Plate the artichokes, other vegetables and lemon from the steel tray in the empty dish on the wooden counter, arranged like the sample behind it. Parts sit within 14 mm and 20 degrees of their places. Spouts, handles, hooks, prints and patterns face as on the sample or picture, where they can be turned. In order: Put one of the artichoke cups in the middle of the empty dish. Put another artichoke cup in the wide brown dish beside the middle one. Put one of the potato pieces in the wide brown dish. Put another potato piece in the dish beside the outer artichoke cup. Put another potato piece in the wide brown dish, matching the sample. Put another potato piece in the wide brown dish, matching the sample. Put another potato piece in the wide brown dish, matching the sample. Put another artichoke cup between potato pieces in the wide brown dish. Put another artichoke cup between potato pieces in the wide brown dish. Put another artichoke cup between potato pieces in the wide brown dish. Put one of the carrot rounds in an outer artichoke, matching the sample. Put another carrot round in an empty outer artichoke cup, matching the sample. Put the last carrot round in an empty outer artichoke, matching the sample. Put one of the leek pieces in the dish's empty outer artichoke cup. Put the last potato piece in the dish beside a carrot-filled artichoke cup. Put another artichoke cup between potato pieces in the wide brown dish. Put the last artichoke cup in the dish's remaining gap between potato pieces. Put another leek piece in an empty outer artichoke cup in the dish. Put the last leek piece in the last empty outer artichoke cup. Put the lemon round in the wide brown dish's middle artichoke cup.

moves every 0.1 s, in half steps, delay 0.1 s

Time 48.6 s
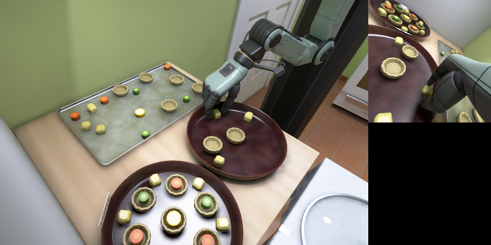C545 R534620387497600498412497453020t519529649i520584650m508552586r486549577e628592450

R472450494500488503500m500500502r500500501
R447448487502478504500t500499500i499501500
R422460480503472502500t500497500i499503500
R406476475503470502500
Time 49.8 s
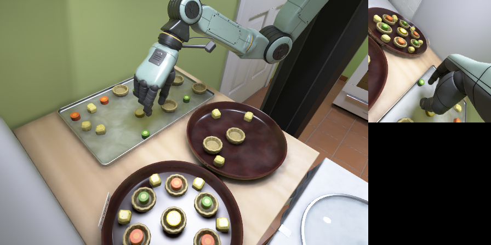C545 R483607374490599500452495412025t519526649i519587650m508552589r486549579e576580430

R422502480501476506500
R429504480501478506500
R433504481502480504500
R441504485502482504500
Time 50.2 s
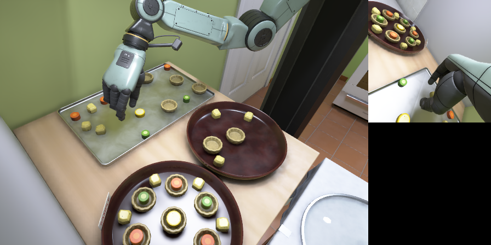C545 R465607369487599499471495405025t519526649i519587650m508552589r486549579e557568425

R451508488501482506500
R460510489501484506500
R463508489500484503500
R469508491500486503500
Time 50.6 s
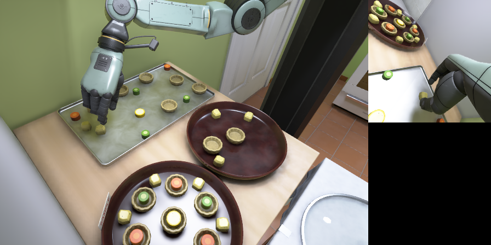C545 R453608367484599498484496401025t519526649i519587650m508552589r486549579e544554423

R476510494500488503500
R484514495500488503500
R488508496500492503500
hold
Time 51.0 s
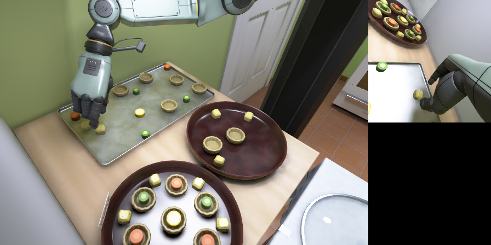C545 R447610365483599497495496400025t519526649i519587650m508552589r486549579e535540421

hold
hold
hold
Re501508498
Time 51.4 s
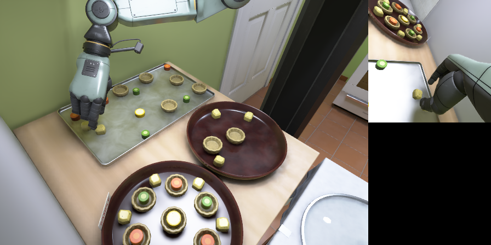C545 R447611365483598497496496400025t519526649i519587650m508552589r486549579e534538420

R500498500e503520500
Re504532501
Re504540501
Re504542501
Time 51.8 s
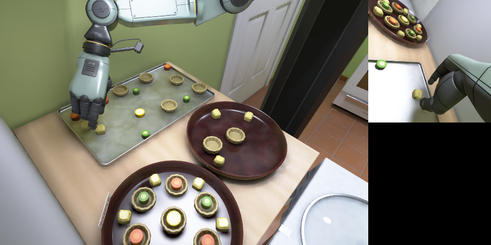C545 R447610365482598497496496400025t519526649i519587650m508552589r486549579e535542421

Re503542500
Re500540500
Re500538500
R500500500e498532499
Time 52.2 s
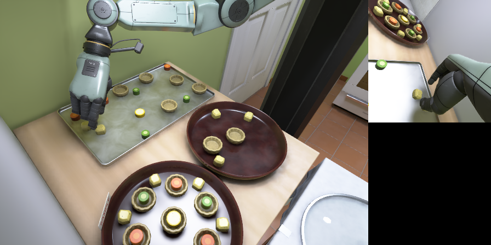C545 R447611365483598497496496400025t519526649i519587650m508552589r486549579e535552421

Re498524499
Re498518499
R500500500
hold
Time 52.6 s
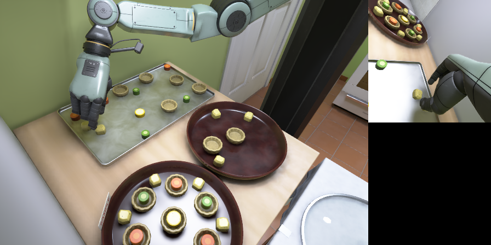C545 R447611365483598497496496400025t519526649i519587650m508552589r486549579e535558421

hold
hold
hold
R501522498502498501500
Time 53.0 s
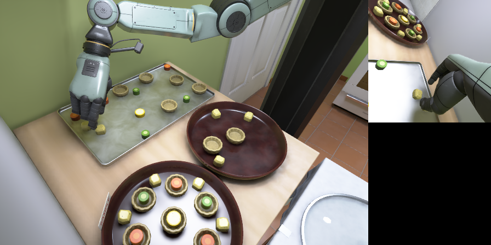C545 R447611365483598497496496400025t519526649i519587650m508552589r486549579e535558421

R503544500
R503546500
R500534500t500502500i500496500
R500522500500500500500t500506500i501493500
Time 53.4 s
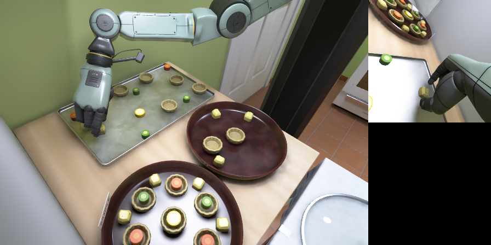C545 R447619365482598497497497400024t519526649i519587650m508552589r486549579e536558421

R500512500i501493500
Rt500505500i501493500
Rt500504500i500493500
Rt500504500i500493500
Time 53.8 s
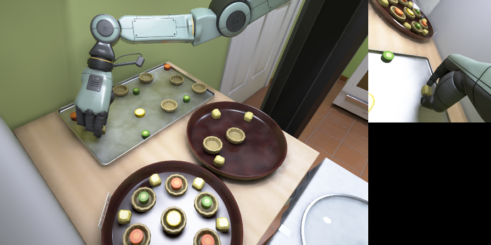C545 R447621365482598497497497400014t519532649i521579651m508552589r486549579e535557420

Rt500504500i501493500
Rt501502500i501496499
Rt501505499i501494498m500500497r500500497
R500498500m500500496
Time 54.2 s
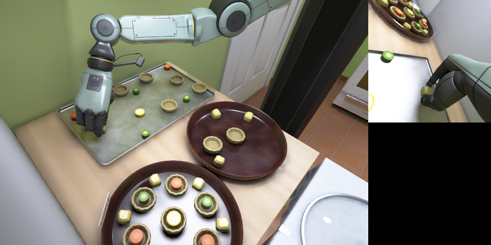C545 R447621365482598497497497400011t519533649i521575651m508552589r486549579e535557420

R500480500t500508498i501492498r500500496
R503462500m500500496r500500497
R516454499m500500496r500500497
R531456499501502498500m500500496r500501497
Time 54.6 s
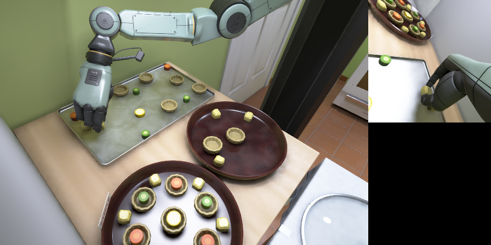C545 R447615365482598497497497400010t519534649i521574651m508553584r486549575e536558421

R540460498501504498500
R550470498500504500500
R563480501500504500500
R571486500501504498500
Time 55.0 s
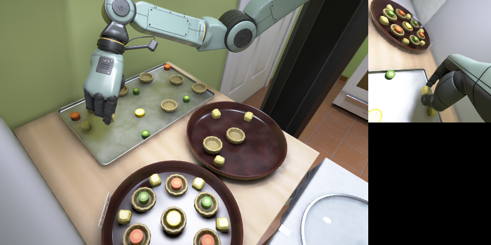C545 R457607364482598498494497400010t519534649i521574651m508553581r486550572e543569421

R581490497500504497500
R589496496500504497500
R598500498501506498500
R605500498501506498500
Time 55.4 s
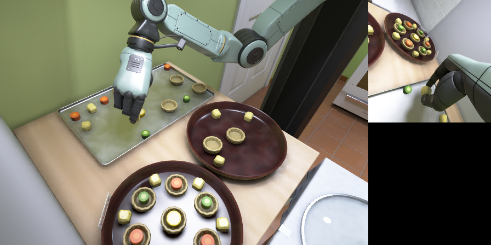C545 R476605364482598498491497401010t519534649i521574651m508553581r486550572e556583422

R611500497501504498500
R611502497500504497500
R609504496500506497500
R609502496501506498500
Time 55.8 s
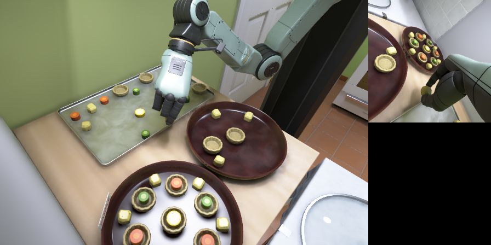C545 R500605364481598499486496401010t519534649i521574651m508553581r486550572e573595424

R611502497501506498500
R610502499500506497500
R608502498500506497500
R609502496501506498500t502507499m500501499r500501499
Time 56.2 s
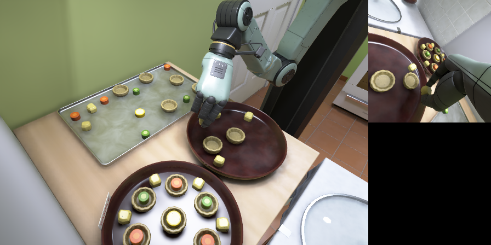C545 R524605363481598500481496402010t519534649i521574651m508553581r486550572e590603428

R609502496501504498500
R611502497501504498500
R611504497500506497500
R608506498500506497500
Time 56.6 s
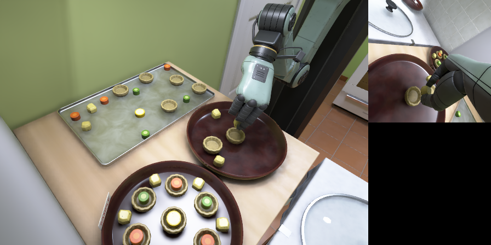C545 R549605363481598501477497403011t520534649i521574651m508553580r486551571e606607433

R598512498501504498500
R585518498501504498500
R564524499500506497500
R538526499498504499500
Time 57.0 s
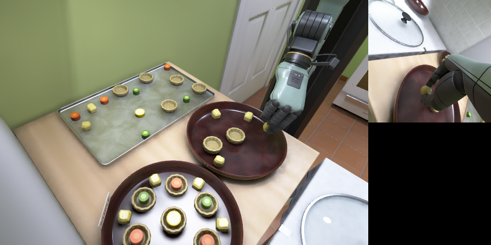C545 R569608362482598502473497404011t521534649i521574651m508554580r486551571e619609443

R518522499
hold
Rt500507498
hold
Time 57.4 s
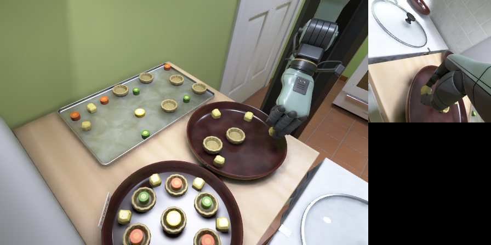C545 R573612362482598502472497404011t521534649i521574651m508554580r486551571e623609449

hold
R498512499
R498530499500502500500
R498536499
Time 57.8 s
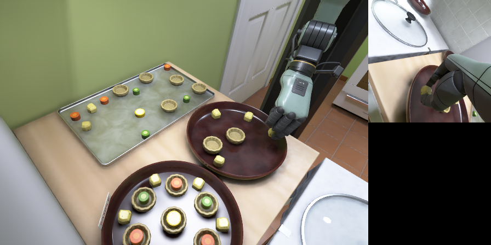C545 R573614362482598502472497404010t520534649i521574651m508554580r486551571e623609449

R500532500t500506499i501493499
R500522500t500503499i500497499
R500512500t500499500i500500499
Ri500501500
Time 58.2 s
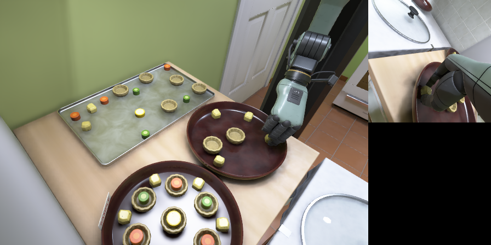C545 R573620362482598502471497404011t520533649i521574651m508553580r486551571e625609453

Ri500501500
R500500500t500499500i500501500
Rt500498500i500501500
Rt500494500i499506500m500500501r500500501
Rt500493500i499509500m500500503r500499504
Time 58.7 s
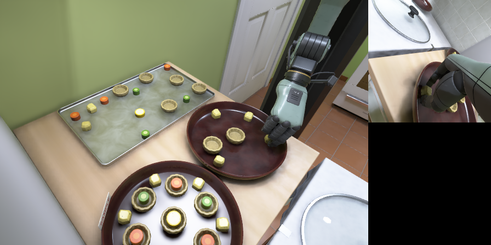C545 R573620362482598502471497404015t520531649i521576651m508553580r486551571e626609453

Rt500496500i499507499r500499506
Rt499500500m500500503r500499506
Rt500502500m500500503r500499504
R500488500t500502500r500499503
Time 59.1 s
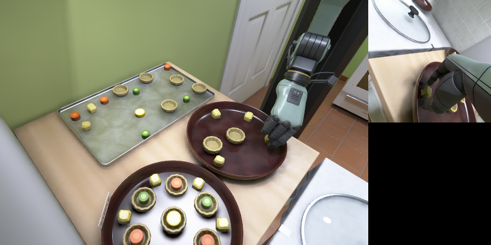C545 R573620362482598502471497404023t520526649i520584650m508553584r486549578e626609453

R500468500i500499500m500500503
R483452499498504499500t500501500m500500503
R456446501498514499500
R430456502500520497500m500500502
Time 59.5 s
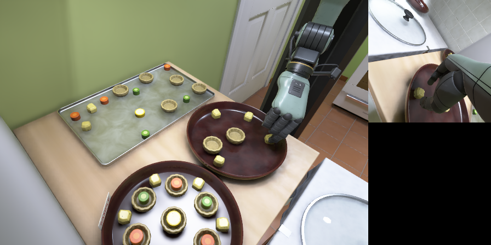C545 R570613362483598502468496405021t520528649i520584650m508553587r486548580e623609449

R409470503498522496500
R396482503497524498500m500499502
R392492505498524499500
R392498505498522499500
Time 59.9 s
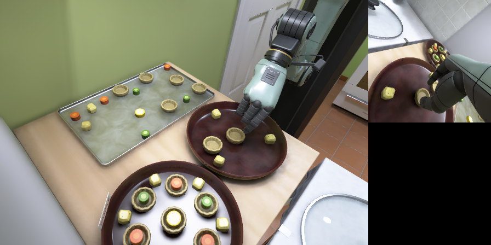C545 R549607363486599503452495412020t520528649i520584650m508552589r486548580e613609437

R394500503497524500500
R394500503497524500500
R394500503497524500500
R392500505497524500500
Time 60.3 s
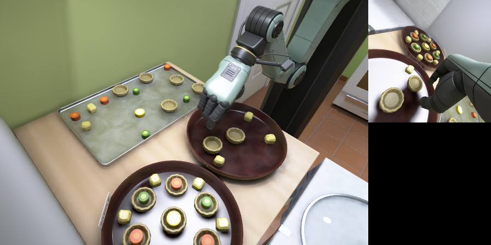C545 R526607364488599503437495422020t520528649i520584650m508552590r486548580e601606430

R394500503497524500500
R394500503497524500500
R394500503497524500500
R394500503497524500500
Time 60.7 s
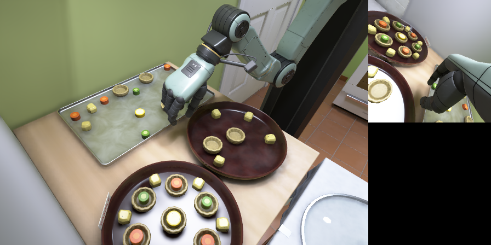C545 R499606365491600503423495437020t520528649i520584650m508552590r486548580e584600423

R394502503497522500500
R394502503497524500500
R394500503496524499500
R394500503497524500500
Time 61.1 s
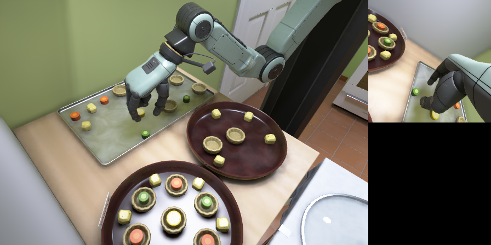C545 R478607366493600503413496450020t520528649i520584650m508552590r486548580e574594419

R394500503497524500500
R395502502497522500500
R396504503497522500500
R404506504497524500500
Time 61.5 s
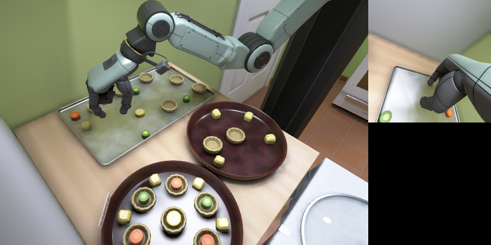C545 R454607367496600502406497466020t520528649i520584650m508552590r486548580e558582415

R415510502496524502500
R433514501498520503500
R456518498499516502500
R477516497499512502500
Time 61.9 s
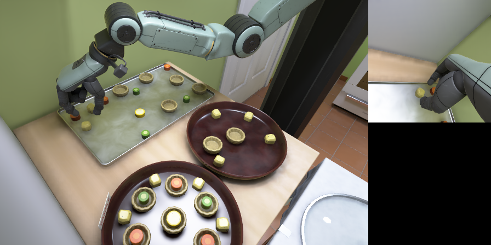C545 R437609368497600500402498482020t520528649i520584650m508552590r486548580e546569412

R492510497
hold
hold
hold
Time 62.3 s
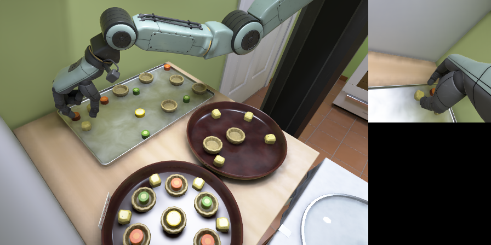C545 R435611368497600500401497486020t520528649i520584650m508552590r486548580e544566411

R500522497
R500544497
R501546498
R501534498t500502500i500499500
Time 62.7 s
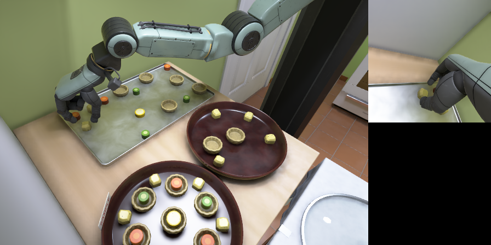C545 R435617368497600500401497486020t520528649i520584650m508552590r486548580e545566411

R502522501t500505500i500496500
R502512501t500505500
R500506500t499505500i500496500
R500502500t499505500i500496500
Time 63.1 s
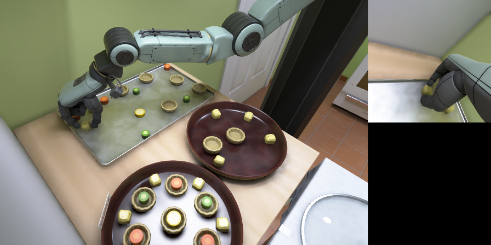C545 R435621368497600500401497486014t520533649i520580650m508552590r486548580e545567411

Rt500504500i501496500
Rt500505500i500495500
Rt500503499i500497499m500500499
Rt501505498i501496498m500500497r500500497
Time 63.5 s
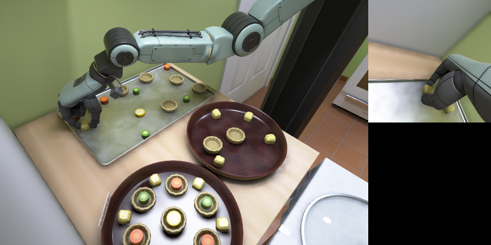C545 R435621368497600500401497486010t519536649i520578650m508552590r486548580e545567411

R500496500m500499496
R500480500t501507499i501494499m500500496r500500496
R506460499m500500496r500500496
R524444496500498500500m500500496
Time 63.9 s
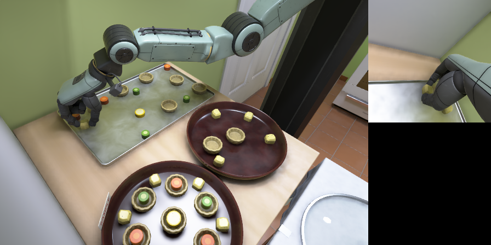C545 R435618368497600500401497486008t520537649i521578650m508552585r486548576e545567411

R546440490500496500500m500500496r500501497
R568452482500494500500
R584470479501492498500
R596484478501492498500m500501499r500501498
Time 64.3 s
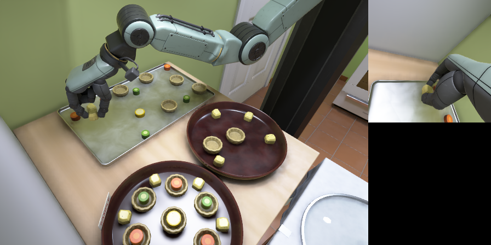C545 R447607365496600499402496482008t520537649i521577650m508552581r486549572e551574411

R602492476500494497500
R606498474500494497500
R606500474501492498500
R608502475501492498500
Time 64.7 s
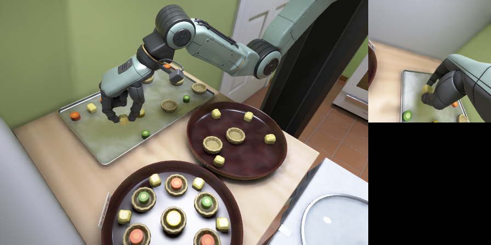C545 R469605360496600499403495478009t520537649i521577650m509553580r486550571e564586412

R608502475500492497500
R608502475500492497500
R606502474501492498500
R606502474501492498500
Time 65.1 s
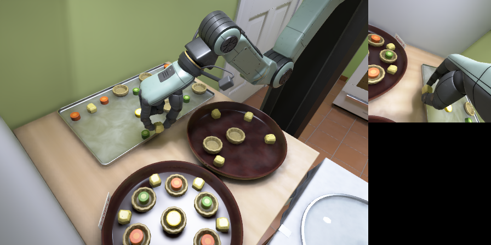C545 R493605354495600498404495472009t520537649i521577650m509553580r486550571e579595413

R606500474501492496500
R608500475501492496500
R608502475501492498500
R609502473501494498500
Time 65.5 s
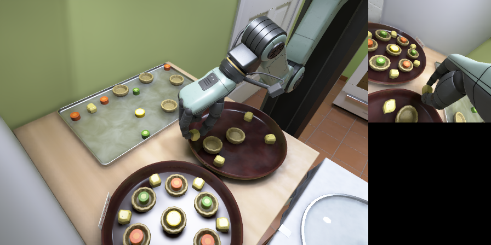C545 R517605349496600499406496466009t520537649i521577650m509553580r486550571e591600415

R608502472501494498500
R606504474500492497500
R607506477500492497500
R598512478501492498500
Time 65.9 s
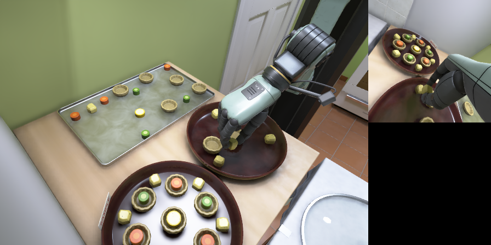C545 R541606344496600498408496462009t520537649i521577650m509553580r486550571e602604417

R584520479501492498500
R561526484500494497500
R536528490500494497500
R516520495
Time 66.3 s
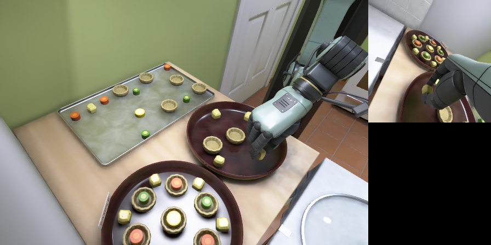C545 R557610340497600499410496457009t520537649i521577650m509553580r486550571e610606420

hold
hold
R502518501500514500500
R503536500500526500500
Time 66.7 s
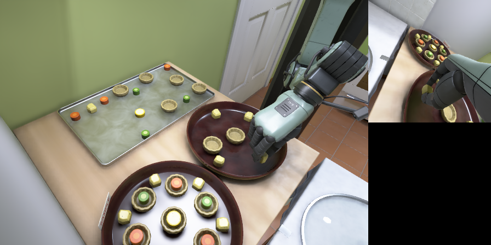C545 R558612339497600498410497458009t520537649i521577650m509553580r486550571e611606422

R503538500500518500500
R500528500t500504499i500496499
R500516500t500501500i500499500
R500508500t500499500i500501500
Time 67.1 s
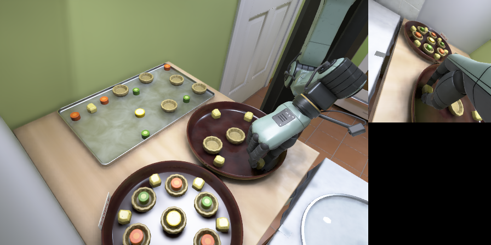C545 R558620339497600499405497468009t519537649i521577650m509553580r486550571e613607424

hold
Rt500499500i500501500
Rt500499500i500501500
R500500500500502500500t500497500i499503500
Rt500492500i499506500m500500502r500499503
